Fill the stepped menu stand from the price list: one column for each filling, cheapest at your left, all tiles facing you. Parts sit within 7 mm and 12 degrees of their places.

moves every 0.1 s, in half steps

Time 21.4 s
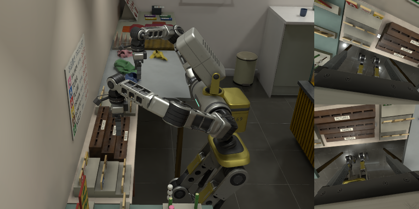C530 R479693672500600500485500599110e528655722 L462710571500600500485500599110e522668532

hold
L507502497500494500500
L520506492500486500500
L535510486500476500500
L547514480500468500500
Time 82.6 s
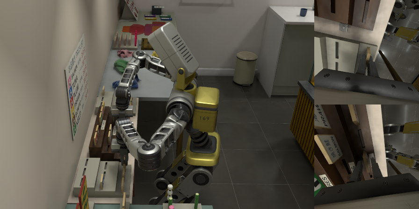C530 R460761648500600500600500502025e479690715 L468762573500600500600500502007e498700507

R498428506 L499438509500514500500
R494420515 L495428521500530500500
R483428544 L484430546500556500500e451450531
R469444574 L477440570498578499500e424432554
R462460594 L472452586498592499500
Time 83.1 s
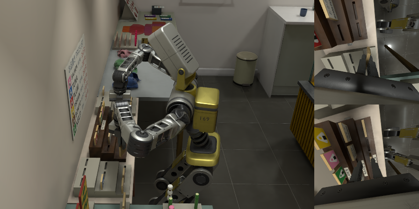C530 R455744659500600500600500502025e485682722 L465745584500600499590500456007e489690514

R459470598 L472462591501598498500
R457480600 L471470592503600500500
R459486601 L469474594502602501500e434466581
R458490603 L471478595502602501500e440474587
R458490603 L470480597500600500500e445482591
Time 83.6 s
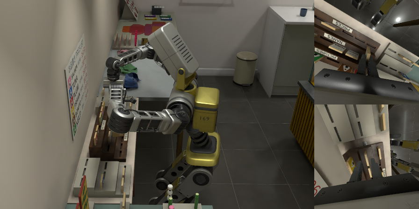C530 R444739686500600499600500502025e495684736 L457738609500600499519499402007e469679535

R456494602 L470484597500600500500e449494591
R457496604 L470486597502602501500e456500592
R457498604 L470490597502602501500e463504592
R458500603 L470494597502602501500
R458504603 L468500595500602500500
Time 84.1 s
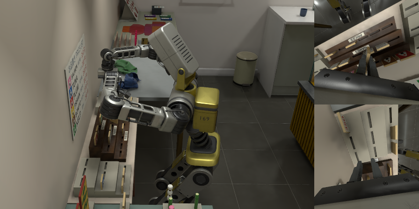C530 R433738714500600499600500502025e499687741 L449735635500600500433500426007e458679561

R456506602 L470508589500600500500
R457510600 L478520568502596501500
R460516597 L488534541502590501500
R465522579 L493550517502568501500
R473528557 L496562505500544500500
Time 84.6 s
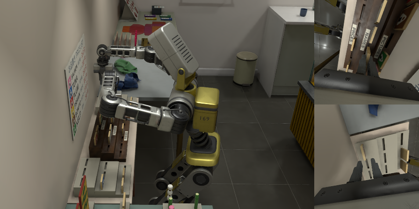C530 R423742738500600499600500502025e495691738 L445744648499600500400499492007e454687576

R485530531 L498554499500522500500
R495528511 L500538497
R499518502 L501520498
hold
hold
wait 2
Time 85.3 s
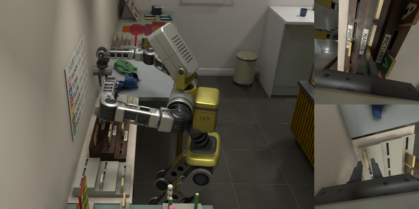C530 R422747741500600500600500502025e494694737 L445751648500600500400500498007e453691576

R498510499 L501504498
R498522499 L502512497
R500532500 L502518497
R500534500 L500522500
R500528500 L500522500
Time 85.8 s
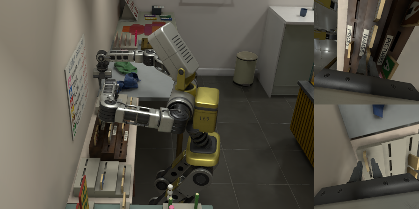C530 R421753741500600500600500502025e493697738 L445753647499600500400499498007e453693576

R501518498 L501524498
R501508498 L501514498
R500502500
hold
R500500500500500500474 L501502498500500497519
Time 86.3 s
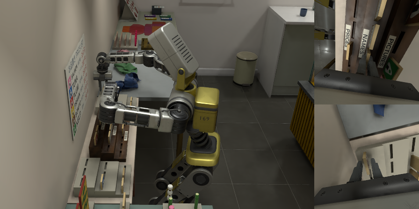C530 R421756741500600500600500502025e493698738 L445756647499600500400499498007e453694576

hold
hold
hold
R500496500 L500496500
R500478500e500482497 L500476500e503480500
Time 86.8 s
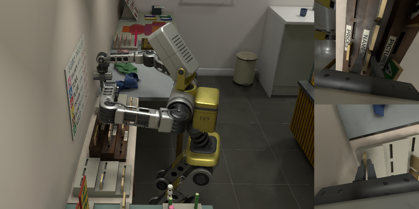C530 R421755741500600500600500502006e494698738 L446756647501600500400501498026e453695576

R500456497 L500450500
R504430491 L500430497
R511418478 L502424487
R523424455 L510436458
R535442431 L519454430
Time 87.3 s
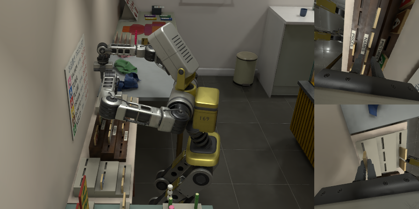C530 R425737734500600500600500502006e496689738 L447739641500600500400500498026e454686572

R542460417 L524474409
R544474411 L526488398
R547486408 L526500395
R546494405 L526506395
R547500408 L526510395e546510398
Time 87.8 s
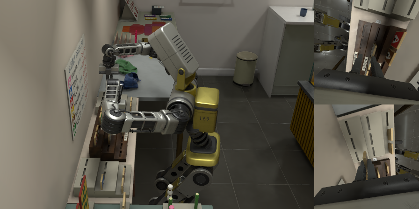C530 R437732710500600500600500502006e501685741 L454738615500600501400500498026e461686545

R547504408 L526512395
R545510407e493488490 L528514397
R545514407e489486485 L528516397
R545520407 L526518398
R546524410 L526522398
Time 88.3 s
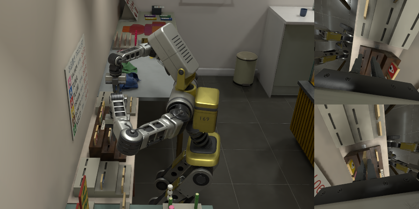C530 R448735688500600500600500502006e499682738 L460741590500600501400500498026e479692520

R544532411 L526524398
R542538414 L524526399
R537550421 L524530402
R531562433 L523534406
R520570458 L521538424
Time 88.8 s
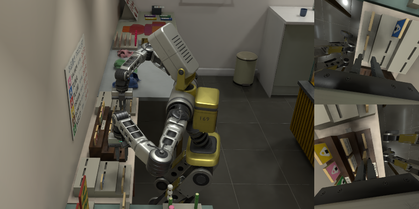C530 R459749665500600500600500502006e490684730 L467750561500600500400500498026e507703504

R510568483e484522488 L515540445
R504554495 L507536470
R500536500 L503528490
R499518502 L498516499
hold
